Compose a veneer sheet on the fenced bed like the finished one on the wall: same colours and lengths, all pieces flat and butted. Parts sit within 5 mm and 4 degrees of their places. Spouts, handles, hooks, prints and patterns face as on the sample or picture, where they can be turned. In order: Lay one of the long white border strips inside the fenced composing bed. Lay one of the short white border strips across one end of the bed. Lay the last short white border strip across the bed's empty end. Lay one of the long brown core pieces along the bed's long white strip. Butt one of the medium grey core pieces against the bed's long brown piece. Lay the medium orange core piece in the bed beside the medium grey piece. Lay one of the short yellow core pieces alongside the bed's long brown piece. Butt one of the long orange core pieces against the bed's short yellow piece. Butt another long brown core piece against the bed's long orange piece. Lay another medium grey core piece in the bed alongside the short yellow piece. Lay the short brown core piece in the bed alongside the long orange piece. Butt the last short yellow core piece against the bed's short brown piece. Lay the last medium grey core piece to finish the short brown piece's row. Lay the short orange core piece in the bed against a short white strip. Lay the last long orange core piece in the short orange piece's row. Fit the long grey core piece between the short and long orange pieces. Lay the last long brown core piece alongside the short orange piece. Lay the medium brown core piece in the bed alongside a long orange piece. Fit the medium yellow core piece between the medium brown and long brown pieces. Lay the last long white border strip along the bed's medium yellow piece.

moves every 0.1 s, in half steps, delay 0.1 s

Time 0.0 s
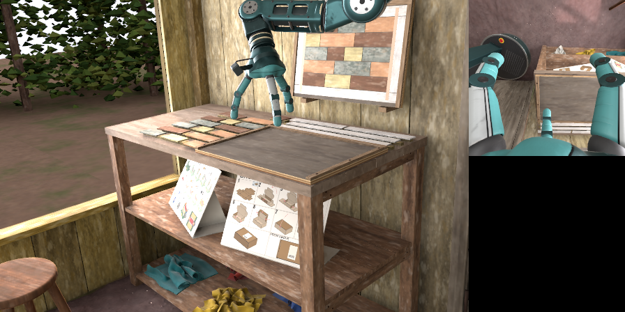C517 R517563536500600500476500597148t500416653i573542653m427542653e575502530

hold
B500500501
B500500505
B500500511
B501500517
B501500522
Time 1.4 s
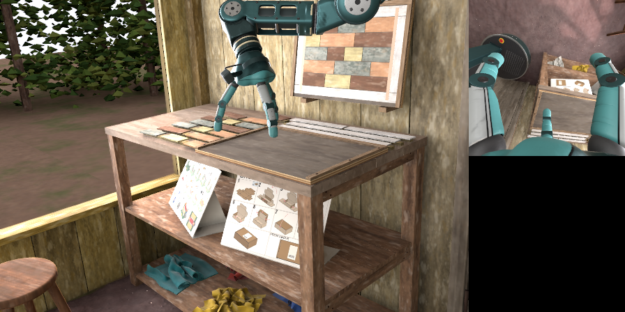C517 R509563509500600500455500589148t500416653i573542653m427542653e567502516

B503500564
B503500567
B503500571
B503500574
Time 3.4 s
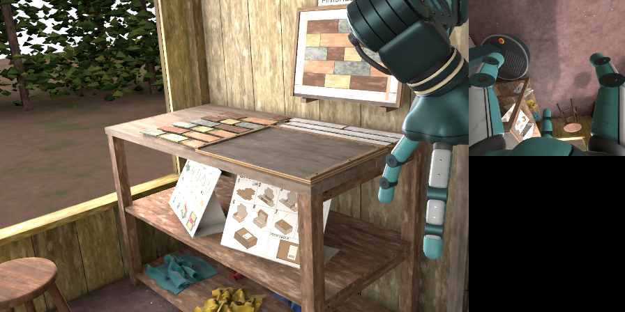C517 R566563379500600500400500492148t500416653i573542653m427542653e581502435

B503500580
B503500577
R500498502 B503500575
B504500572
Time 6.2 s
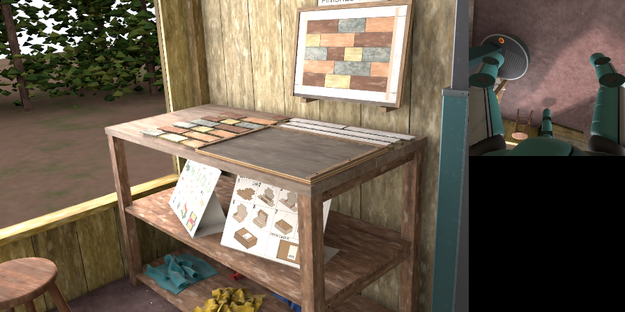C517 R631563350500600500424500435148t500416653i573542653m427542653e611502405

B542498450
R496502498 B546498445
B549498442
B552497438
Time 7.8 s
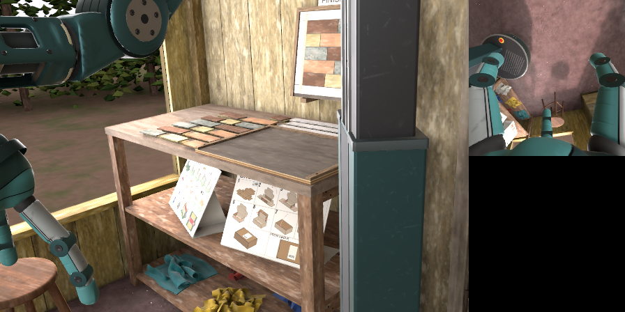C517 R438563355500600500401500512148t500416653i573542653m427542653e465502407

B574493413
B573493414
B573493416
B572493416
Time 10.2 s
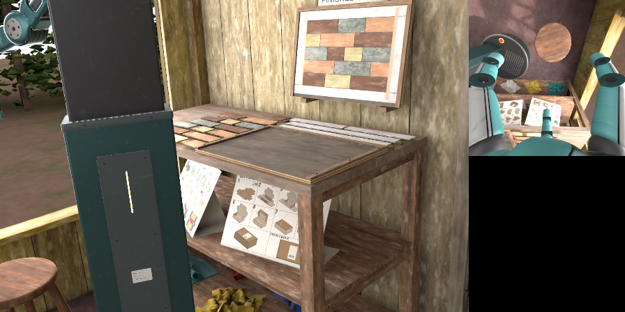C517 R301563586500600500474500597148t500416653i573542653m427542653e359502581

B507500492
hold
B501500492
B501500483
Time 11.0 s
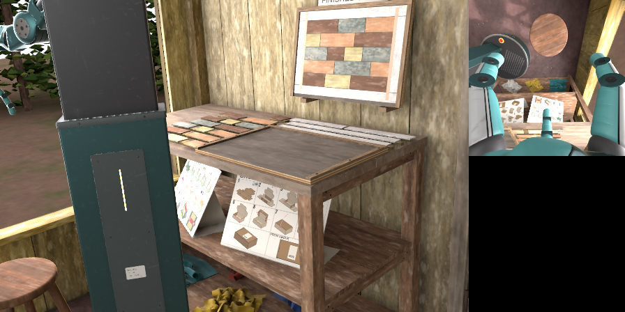C517 R305563601500600500483500599148t500416653i573542653m427542653e362502591

B505500439
B505500432
R500500500 B506500426
B506499422
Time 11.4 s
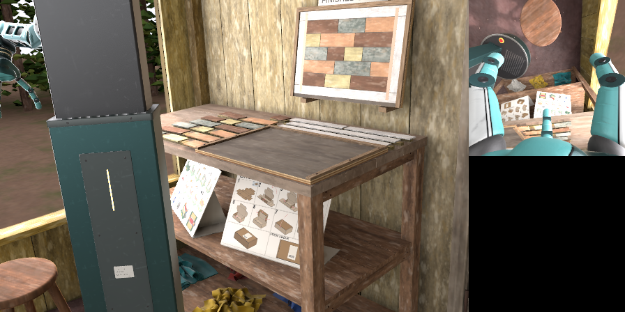C517 R317563624500600500501500600148t500416653i573542653m427542653e371502603

R502500502 B507499420
B507499419
B507499418
B506499420
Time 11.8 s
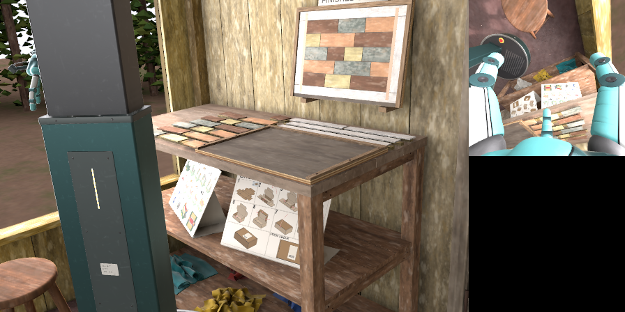C517 R339563650500600500524500597148t500416653i573542653m427542653e387502617

B506499423
B506499426
B505499431
B504499438
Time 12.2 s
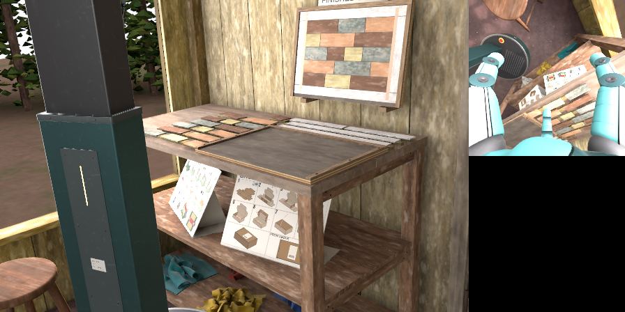C517 R365563669500600500546500589148t500416653i573542653m427542653e404502627

B504499445
B504499453
B503499463
R498500500 B502499473
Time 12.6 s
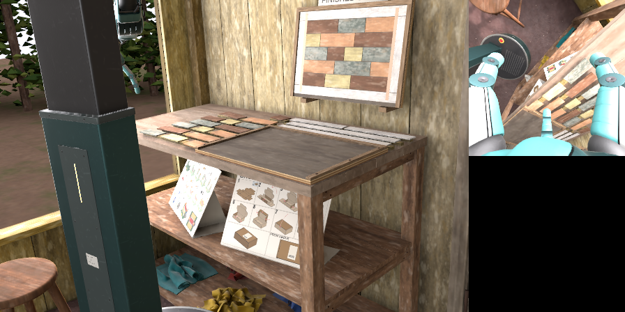C517 R387563679500600500560500580148t500416653i573542653m427542653e418502631

B501499483
R496498498 B500499492
hold
R498500498
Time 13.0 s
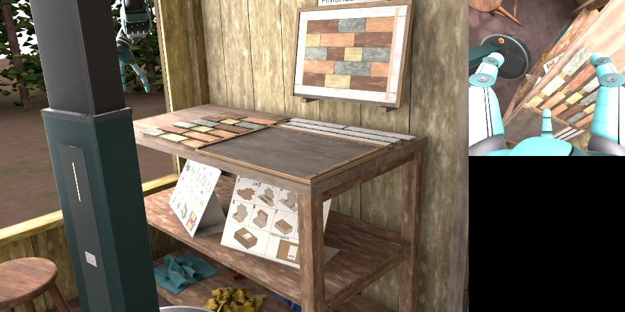C517 R394563682500600500564500577148t500416653i573542653m427542653e423502632

hold
hold
hold
B504500497
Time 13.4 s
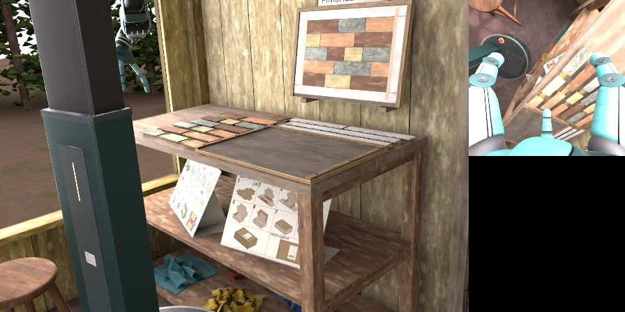C517 R394563682500600500564500577148t500416653i573542653m427542653e422502631

B515500491
B526500485
B529500488
B519500496
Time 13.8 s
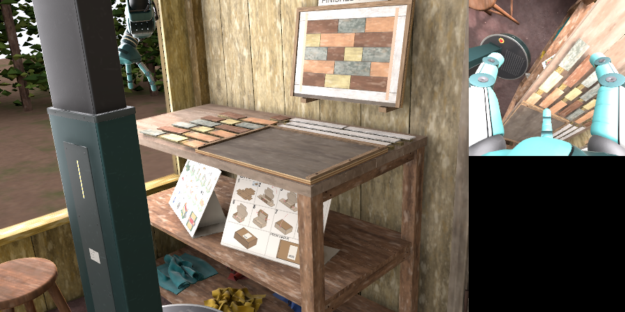C517 R401563686501600501567499574148t500416653i573542653m427542653e429502636

hold
hold
hold
hold
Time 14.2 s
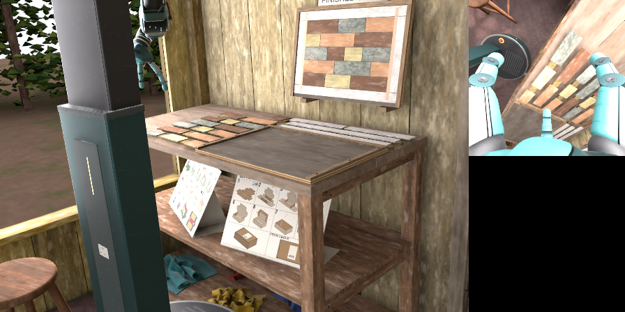C517 R407564692499600500568501574148t500416653i573542653m427542653e433502639

hold
hold
hold
hold
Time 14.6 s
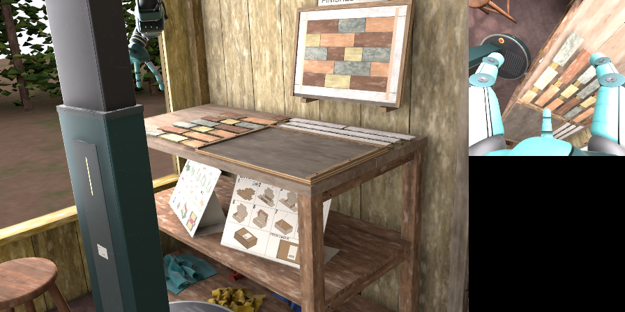C517 R407563691500600500568500573148t500416653i573542653m427542653e433502639

hold
hold
R525508510500518500500t500503500i497498500m503498500
R558520525502540500500t500509500i493496500m508496500
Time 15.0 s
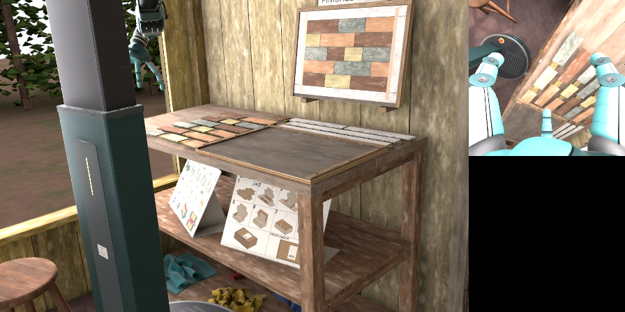C517 R406563690500600500568500573148t500416653i573542653m427542653e433502639

R593530533502562500500t500512500i490494500m510494500
R613536535502578498500t500510500i491495500m509495500
R625538530500586498500t500507500i491495500m509495500
R626536524500588498500t500505500i491495500m509495500
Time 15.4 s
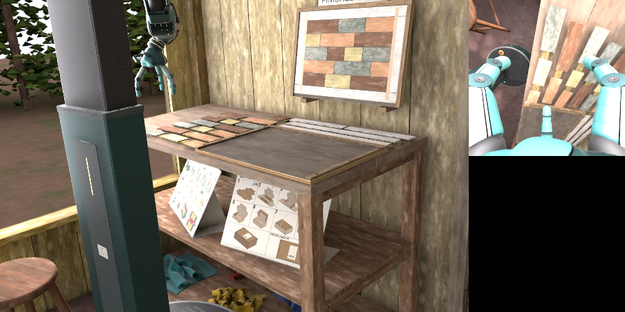C517 R427570698501600501595498532126t500429653i562536653m438536653e447506637

R630536518500586498500t500505500i491495500m509495500
R631536511502584498500t500506500i491495500m509495500
R633536503502584500500t500507500i491495500m510495500
R634534495502582500500t500508500i490494500m510494500
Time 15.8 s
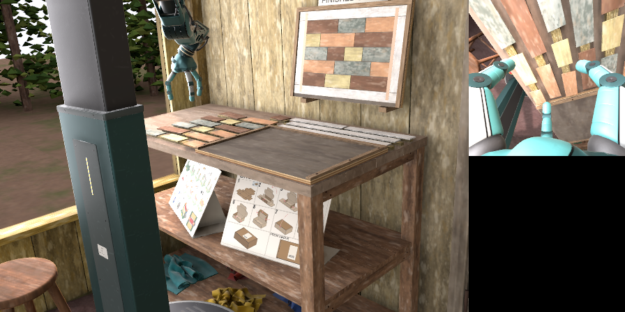C517 R451576701502600499597498478108t500435653i552530653m448530653e456509633

R631532485500580500500t500508500i490494500m510494500
R629532479500578498500t500508500i490494500m510494500
R628532472502574498500t500508500i490494500m510494500
R630532465504574498500t500508500i495497500m505497500
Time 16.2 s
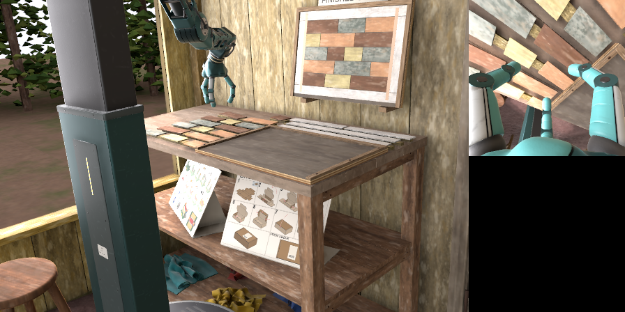C517 R479583699500600498568498426083t500444653i541524653m460523653e467511627

R627530458504572498500t500510500i495497500m504498500
R622530450504570498500t500512500
R620528442506568498500t500502499i495497499m505497499
R617526436506566498500t500505498i490494497m510494497
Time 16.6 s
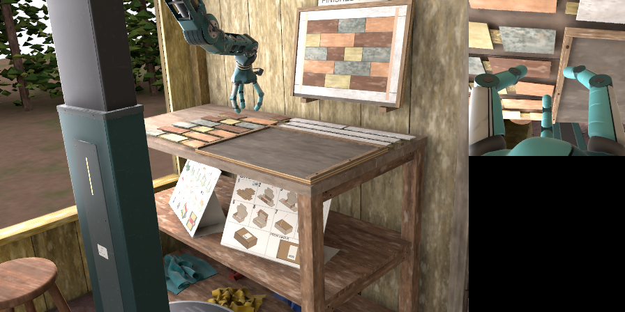C517 R506590691500600500521500402066t500456653i534520653m466520653e475514620

R613526429506564496500t500501500i499500500m501500500
R608526425505562494500t500507499i497498499m503498499
R604526417505560494500t500502501i505503501m495503501
R599524412507558493500
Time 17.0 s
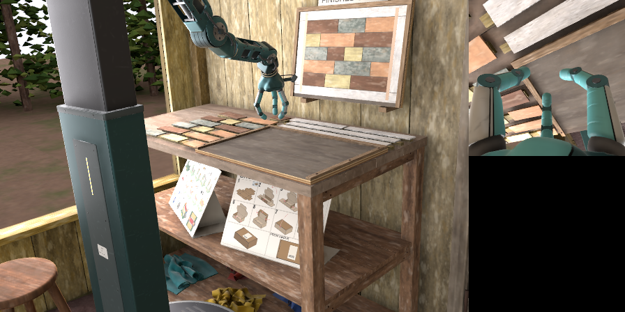C517 R530595676503600504473505404056t500460652i529517652m470517652e481515612

R595522406507556493500
R587522405507552493500
R568516420505542494500
R547512440504530494500
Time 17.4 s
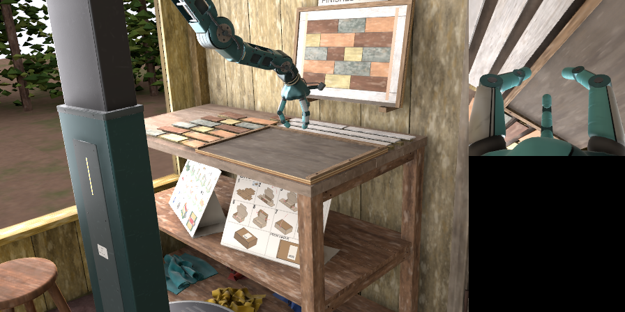C517 R551600657509599508437512423060t500461653i533519652m467519652e486516605

R525506468502516496500
hold
R500500500
hold
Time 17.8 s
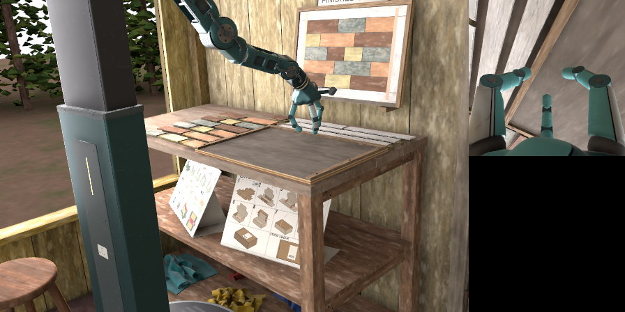C517 R557602649512599508427515434060t500461653i533519652m467519652e488516602

hold
hold
R500498500e496508498
Re494516496
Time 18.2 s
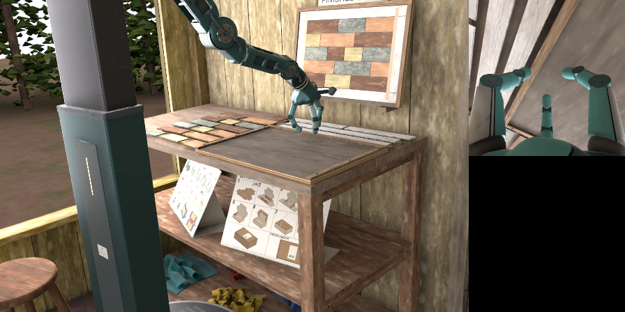C517 R557602649513599508427515433060t500461653i533519652m467519652e487516602

Re492520495
Re492524495
Re489528493
Re489532493
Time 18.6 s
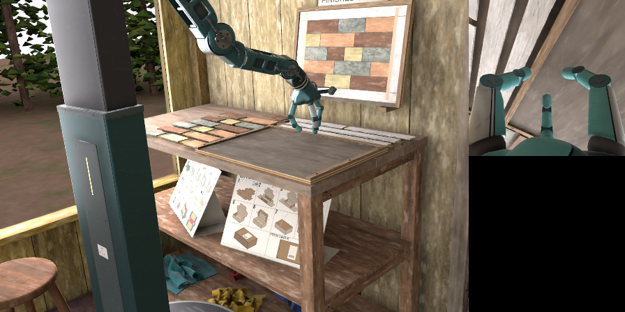C517 R557602649513599508427515433060t500461653i533519652m467519652e486520601

Re489536493
Re489538493
Re490540495
Re492542495
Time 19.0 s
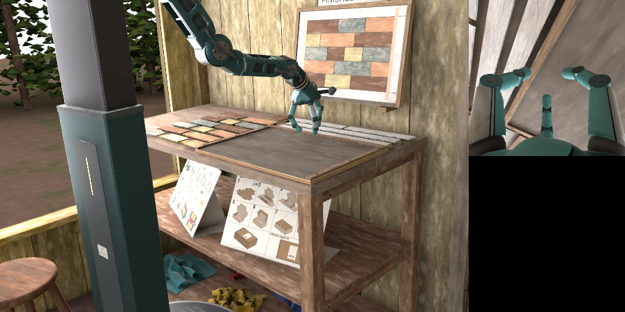C517 R557602649513599508427515433060t500461653i533519652m467519652e483527599

Re492544495
R500498500e494544496
Re496544496
Re498544498
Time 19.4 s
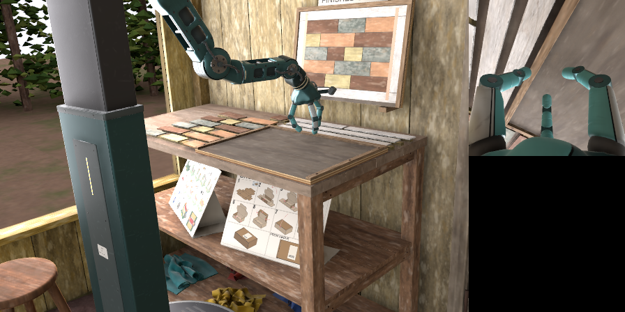C517 R557602649513599508427515433060t500461653i533519652m467519652e481537598

Re498544498
Re500542500
Re500540500
Re502540502
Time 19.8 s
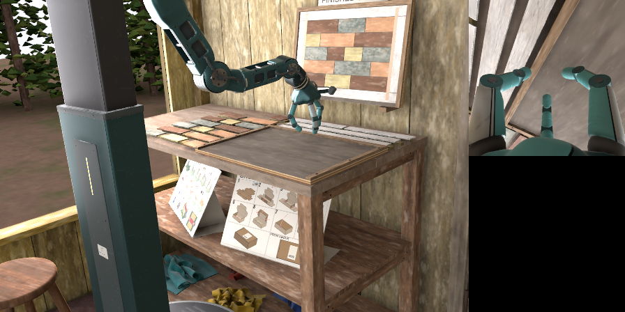C517 R557601649513599508427515433060t500461653i533519652m467519652e481546598

Re504540502
Re504540504
Re506540504
Re506538504
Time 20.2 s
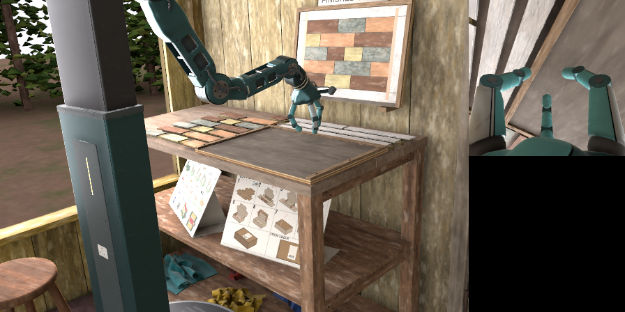C517 R557602649513599508427515433060t500461653i533519652m467519652e481555598

Re506536505
Re508536505
Re508536505
R500502500e510536505
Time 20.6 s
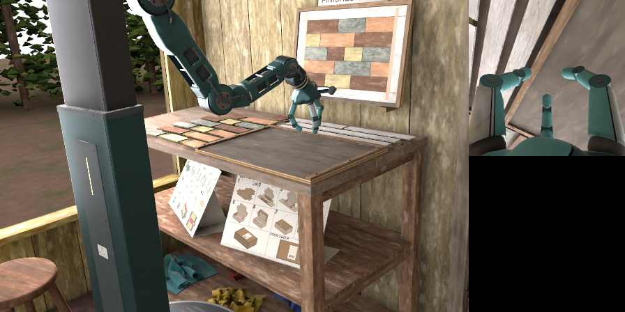C517 R557601649513599508427515433060t500461653i533519652m467519652e482563599

Re511536507
Re513536507
Re513534507
Re511528507
